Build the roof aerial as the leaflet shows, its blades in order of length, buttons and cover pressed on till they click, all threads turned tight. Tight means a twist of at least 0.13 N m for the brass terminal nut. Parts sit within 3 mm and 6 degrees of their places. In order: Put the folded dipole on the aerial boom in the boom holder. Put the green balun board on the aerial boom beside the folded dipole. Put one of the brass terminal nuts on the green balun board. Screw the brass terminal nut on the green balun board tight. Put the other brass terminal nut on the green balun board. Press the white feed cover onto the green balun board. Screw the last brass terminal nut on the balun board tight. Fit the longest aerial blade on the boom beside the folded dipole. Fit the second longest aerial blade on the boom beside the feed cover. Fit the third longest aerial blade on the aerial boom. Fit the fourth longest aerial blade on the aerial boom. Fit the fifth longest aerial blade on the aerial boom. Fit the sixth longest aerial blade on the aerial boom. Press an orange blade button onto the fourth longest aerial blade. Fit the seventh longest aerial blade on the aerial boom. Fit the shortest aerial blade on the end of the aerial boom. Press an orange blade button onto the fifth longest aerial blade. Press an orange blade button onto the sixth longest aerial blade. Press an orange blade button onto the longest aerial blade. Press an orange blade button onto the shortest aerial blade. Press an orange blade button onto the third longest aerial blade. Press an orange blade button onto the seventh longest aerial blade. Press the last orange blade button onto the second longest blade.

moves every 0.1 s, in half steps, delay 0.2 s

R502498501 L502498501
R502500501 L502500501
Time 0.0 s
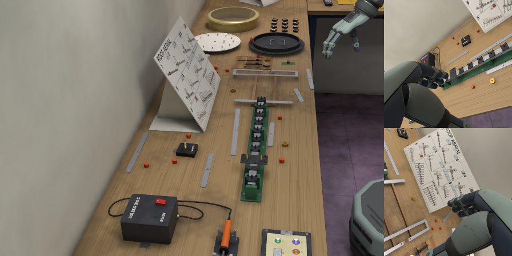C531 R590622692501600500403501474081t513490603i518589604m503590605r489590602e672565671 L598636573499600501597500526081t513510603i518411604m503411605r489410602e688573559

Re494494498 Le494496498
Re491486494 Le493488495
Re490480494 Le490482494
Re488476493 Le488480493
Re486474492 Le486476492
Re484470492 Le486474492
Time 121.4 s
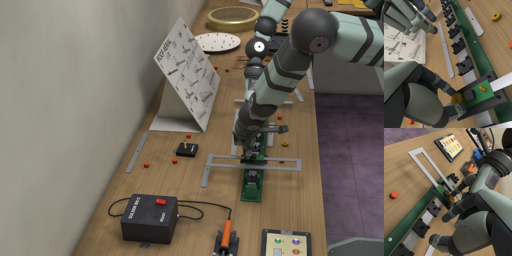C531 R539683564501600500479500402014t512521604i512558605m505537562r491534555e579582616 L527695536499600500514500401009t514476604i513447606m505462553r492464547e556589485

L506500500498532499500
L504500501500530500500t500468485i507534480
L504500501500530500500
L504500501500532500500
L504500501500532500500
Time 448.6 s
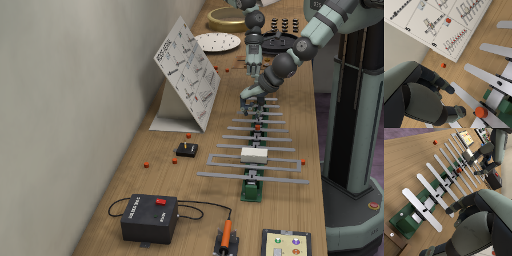C531 R547685637501600500484500401041t513502605i513574606m505537562r492534555e519620718 L536682574499600499591500458012t511478605i513442605m506463562r492466555e608589576

R470518619501490498500t500510500i500490500e550510651 L533406470500440500500
R468518621501490498500t500509500i500489500 L552432454500430500500
R470516619500490500500t500508500i500495500 L568456441500428500500
R469516621502490501500t500502500i500495500 L578480432500428500500
R470516619502490501500t500503500 L579498430500428500500
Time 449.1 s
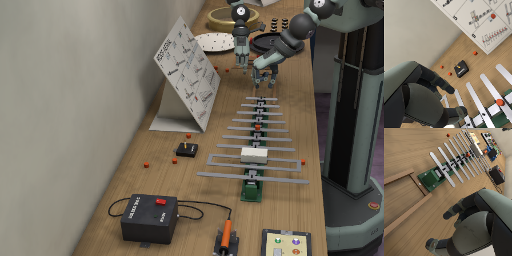C531 R539689669501600500493500400021t513516605i513562606m505537562r492534555e529620756 L545657567499600499600501503014t513479604i513442605m506463562r492466555e623567580

R469516617500490500500t500503499i500494499m500500499 L574520432500428500500
R470516615500490500500t500502500i500499500m501500500 L567542440502430501500
R473520607502490501500m500500501 L552566454502428501500
R477524592502492501500m500500501 L536584469500428500500
R480530572500494500500 L523596481501428498500
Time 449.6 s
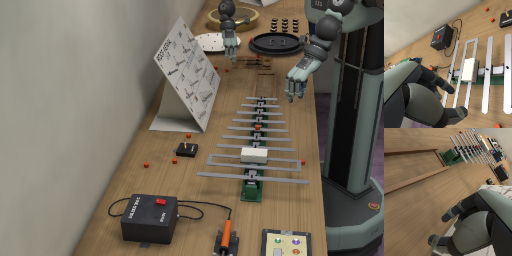C531 R531693701501600500502500400015t513520605i513558605m506536562r492534555e553615780 L565662550499600500576501565014t513479604i513442605m506463562r492466555e632562581

R486532552500496500500 L513598490500430500500
R494528532 L509596493499440502500
R500524517502498501500 L509594493499454502500
R503512503 L509580493500476500500
L510566495500492500500
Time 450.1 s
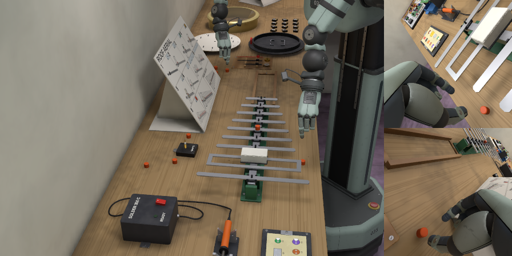C531 R527701717501600500507500400016t513520605i513559606m505536563r492534555e559613784 L569688546499600500525500597014t513479604i513442605m506463562r492466555e610578580

L508546497
L505528498
R502500501 L503512499
hold
hold
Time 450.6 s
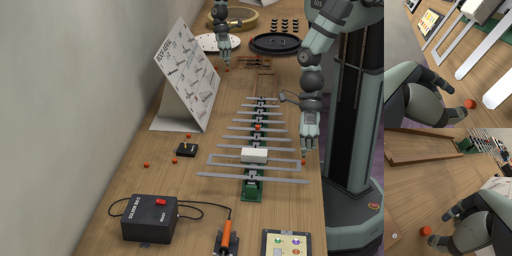C531 R527702717500600500507500400016t513520605i513559606m505536563r492534555e559613783 L570702544499600500518500598014t513479604i513442605m506463562r492466555e603592579

hold
L503500499
R503498499
R503498497
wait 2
R503498499
hold
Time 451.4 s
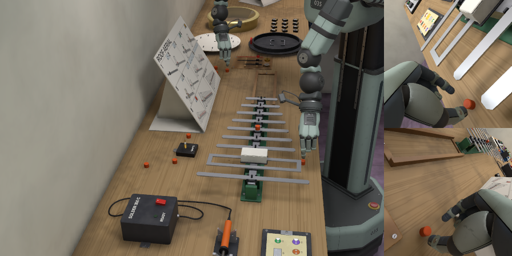C531 R527702717500600500507500400016t513520605i513559606m505536563r492534555e559614783 L570702544499600500518500598014t513479604i513442605m506463562r492466555e603592579

L502500501
L504510501
L504522501
L504528501
L504526501
L503520499
L503514499
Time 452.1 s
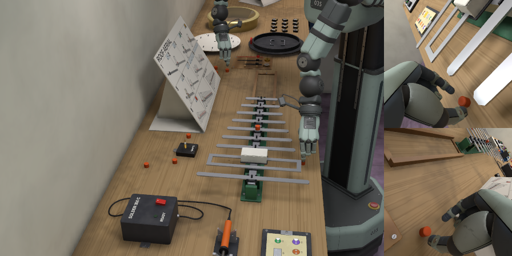C531 R527702716500600500507500400016t513520605i513559606m505536563r492534555e559614783 L570706545499600500518500598014t513479604i513442605m506463562r492466555e602596579

hold
L502502501
hold
hold
hold
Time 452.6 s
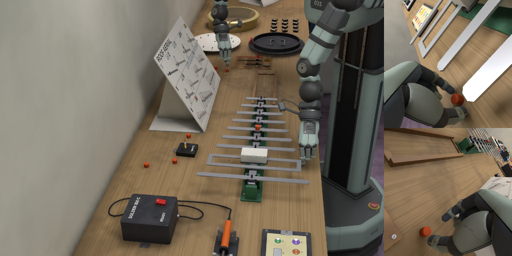C531 R527702716500600500507500400016t513520605i513559606m505536563r492534555e559614783 L570709545499600500518500598014t513479604i513442605m506463562r492466555e601599579

hold
L503498497
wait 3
Lt500496500i500504500
Lt500495500i500505500
Lt500495500i500505500
Lt500496500i500506500
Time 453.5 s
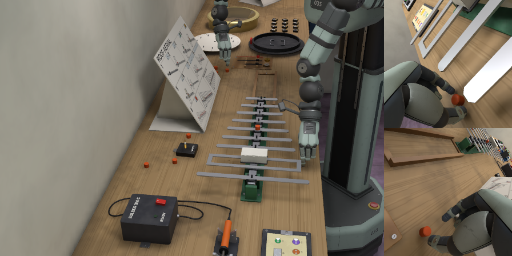C531 R527702716500600500507500400016t513520605i513559606m505536563r492534555e559614783 L570709544499600500518500598013t513479604i513443605m506463562r492466555e601599579

Lt500496500i501506500
Lt500496500i501506500
Lt500497499i500504499
Lt501493498i501507497m500500498r500500498
Lt501491497i501508496m500500497
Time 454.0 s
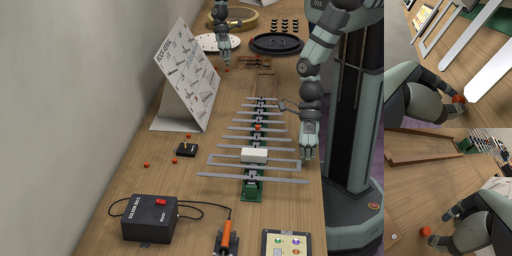C531 R527702717500600500507500400016t513520605i513559606m505536563r492534555e559614783 L570709544499600500518500598005t513474605i513450606m506463562r492466555e601598579

Lt501489497i502510497r500500497
Lm500500497
Lr500500498
Lt500491498m500500497r500500498
L503496499
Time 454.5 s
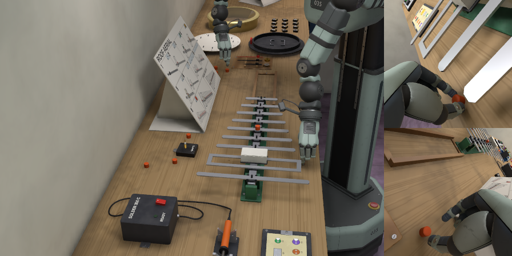C531 R527702716500600500507500400016t513520605i513559606m505536563r492534555e559614783 L570709544499600500518500598004t513473604i514450606m506463559r492466552e601598579

L503486499m500500497r500500498
L503468499e512476496
L502450501t502490497i501509497m500500498r500499498
L500432506500504500500
L493416512500512500500m500499498r500499498
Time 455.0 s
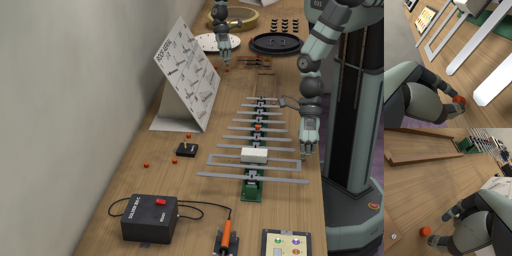C531 R527702716500600500507500400016t513520605i513559606m505536563r492534555e559614783 L570704544499600500518500598004t512473605i514451606m506463555r492466549e603596578

L477420536500526500500
L455440570500542500500
L438464596500552500500
L431486604500554500500
L432498602500552500500
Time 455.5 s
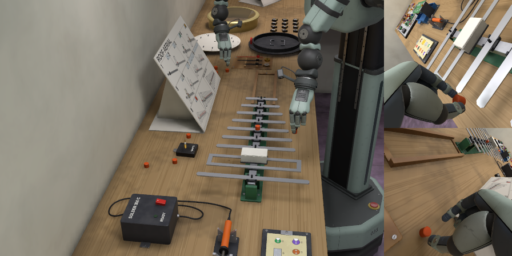C531 R527702716500600500507500400016t513520605i513559606m505536563r492534555e559614783 L563686556499600500541501591004t513473605i514451606m506462553r492465547e607579583

L438502592500548500500
L450508579502542501500
L460516564502534501500
R503498499 L474522545502524501500
L486524525501514503500
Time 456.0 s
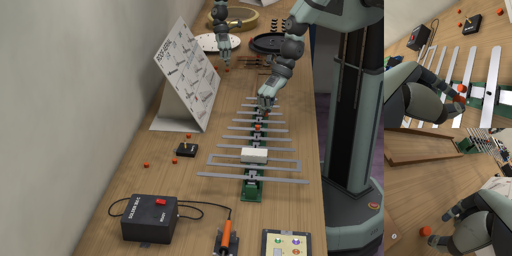C531 R527702717500600500507500400016t513520605i513559606m505536563r492534555e558614783 L546686581499600500577501564004t513473605i514451606m506462553r492465547e600577593

L494518509
hold
L503500499500500500500
hold
hold
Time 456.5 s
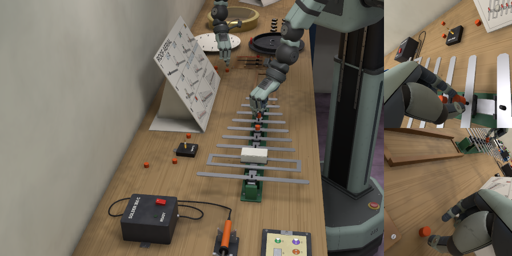C531 R527702716500600500507500400016t513520605i513559606m505536563r492534555e558614783 L542691586499600500582501557004t513473605i514451606m506462553r492465547e597581594

hold
R502506501
R504516501497500501500
R504522501
R504524501
R504522501
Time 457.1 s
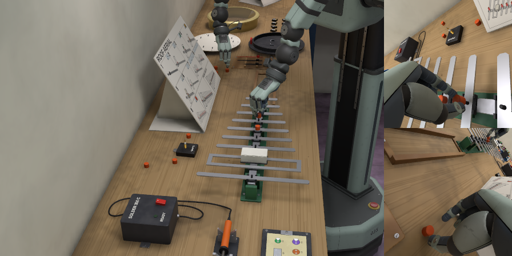C531 R527704717500600499507499400016t513520605i513559606m505536563r492534555e558614783 L542691586499600500582501557004t513473605i514451606m506462553r492465547e597581594

R504518500 Lt503490497r500499499
R503512499
R502508501
R503504499
R503500499
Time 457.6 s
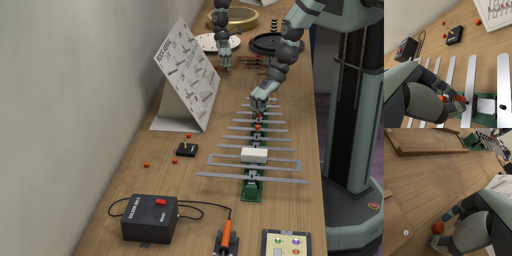C531 R527710717500600499507499400016t513520605i513559606m505536563r492534555e555615782 L542691586499600500582501557004t515473605i514451606m506462553r492464546e597581594

hold
Lt499490497
Rt500503500i500497500
Rt500506500i500494500
Rt500506500i500494500
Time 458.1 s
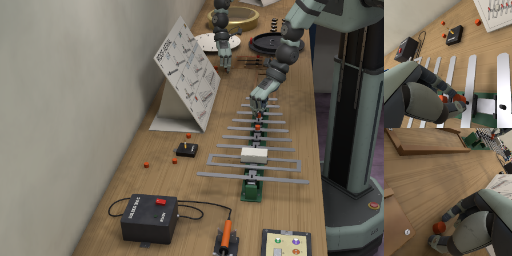C531 R527710717500600499507499400016t513520605i513559606m505536563r492534555e555615781 L542691586499600500582501557004t514473605i514451606m506462553r492464546e597581594

Rt500505500i501493500
Rt500505500i501493500
Rt500505500i501493500
Rt500503499i500496499
Rt501508497i501493497m500500498r500500499
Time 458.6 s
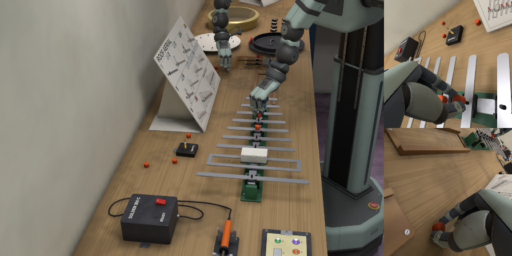C531 R527710717500600499507499400005t513526605i513551606m505536563r492534555e555615781 L542691586499600500582501557004t514473605i514450606m506462553r492464546e597581594

Rt500510496i501491496m500500497r500500497
hold
Rt500510497i501490497m500500497
Rt501510498m500500497r500500498
Rr500500498
